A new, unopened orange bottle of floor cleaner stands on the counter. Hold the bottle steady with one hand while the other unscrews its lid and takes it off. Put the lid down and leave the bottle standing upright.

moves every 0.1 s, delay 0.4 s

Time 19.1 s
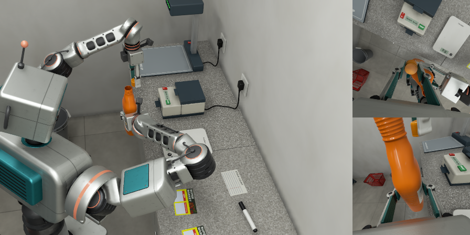C544 R460804572477550584597500526058e523747454 L461780597504600502541500409038e382744575

R563495478501527500500 L512560513501504498500
R562496477500527500500 L510560511501504498500
R562496477500527500500 L508559508502504497500
R562497478500527500500 L506557506
R562497477501528500500 L504552503501502498500
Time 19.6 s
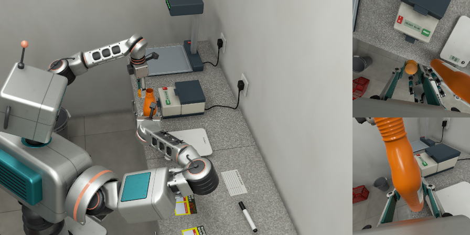C544 R481801565504550587600500495058e524749440 L466800603506600504536501407038e383758582

R562498475501528500500 L503545502
R560497473501528500500 L502537501
R559497470500527500500 L501530501
R558497467500527500500 L500523500
R556497465500527500500 L500518500
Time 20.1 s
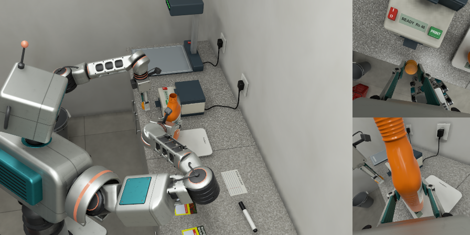C544 R508801556537550578590500457058e524749434 L469823606509599505533502406038e381772588

R554497463501528499500 L500512500
R553496461501528499500 L499508500
R551497458500528499500
R550497456500528500500e495490496
R548497455500527499500e493486498
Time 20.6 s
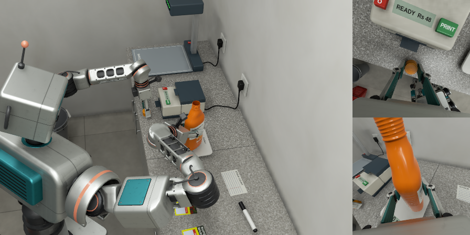C544 R528801545560550562572501430058e523749430 L469831606509599505533502406038e380778589

R547497454500527499500e493485498 L500501500500501500524
R545497453500527499500e491481500
R544496451500528499500e488474503
R543496450500528499500e483465508 L500499500500500500500
R543495449500528499500e480461513
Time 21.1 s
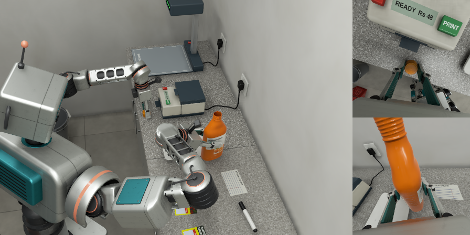C544 R548801530578550537542500409058e522745428 L469832606509599505533502405039e380779589

R542495448500528499500e481464513 L499499500
R542495447500528499500e487476511
R542495447500528499500e493487509 L499496499
R541495447500528499500 L499491499
R541495448500527498500 L498481499
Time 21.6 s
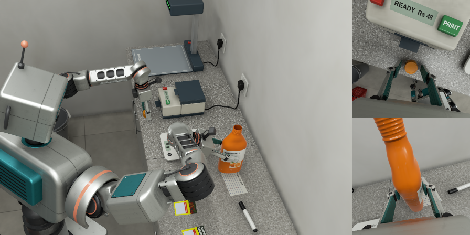C544 R567802509586551503504500400058e516734430 L469832606509599505532502405062e381779589

R540495448500527498500 L496471498
R541496448500525498500 L491460496
R540497448500522499500 L486452493
R537504452500515499500 L479449490
R532511458e503507491 L474449486
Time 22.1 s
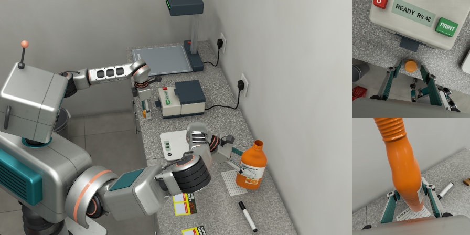C544 R583801492583551475471500404058e515732433 L469828606509599505532502405062e380776589

R523519469e504508494 L471454485
R515522481e503505501 L471460485
R507520490e503503506 L474468488
R502517496e502501509 L479475490
R500511498e501500508 L487484494
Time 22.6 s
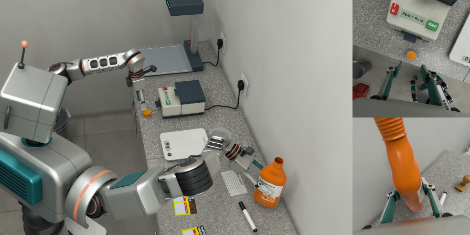C544 R597805475576551460453501412058e517736431 L461809601509599505532502405062e373765593

R499507500
L497497499
hold
hold
hold
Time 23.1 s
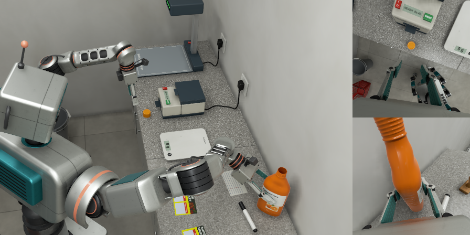C544 R600812472576550459453501412058e518737433 L454800598509599505532502405062e368760596

R499498500500500500500
hold
hold
hold
R500500500500500500526
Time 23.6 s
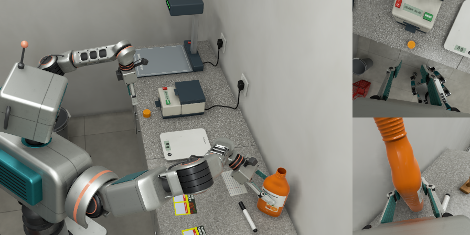C544 R599812472577549459453500412058e518737434 L454800598509599505532502405062e368760596

hold
L499500500
hold
hold
hold
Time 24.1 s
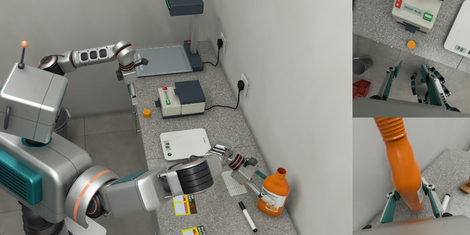C544 R599812472577549459453500412062e518737434 L454800597509599505532502405062e368760596

R500499500500500500508
R497498501
R493496503
R484491508
R475485514
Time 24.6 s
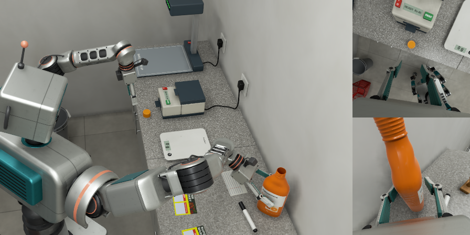C544 R599812472577549459453500412092e518737434 L454800597509599505532502405062e368760596

R466479519
R460474523
R457471525
R455470526
R457471525
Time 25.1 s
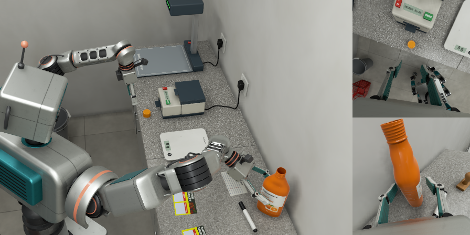C544 R593809476577549459453500412092e516733435 L454800597509599505532502405062e368760596

R460474523
R467478519e488485509
R474482515e494493504
R482489509e499499500
R491494505
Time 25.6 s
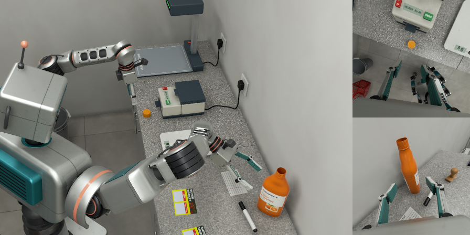C544 R576798485577549460453501412092e509722441 L454800598509599505532502405062e368760596

hold
hold
hold
R500500500
hold
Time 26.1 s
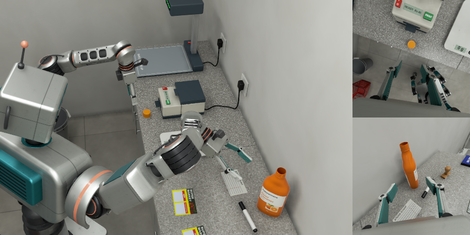C544 R569793488577549459453500412092e507721442 L454800598509599505532502405062e368760596

hold
hold
hold
hold
hold
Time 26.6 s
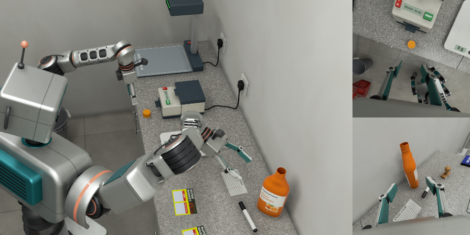C544 R569793488577549459453500412092e507721442 L454800598509599505532502405062e368760596

hold
hold
hold
hold
hold
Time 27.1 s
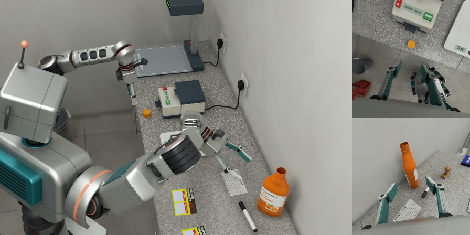C544 R569793488577549459453500412092e507721442 L454800598509599505532502405062e368760596

done
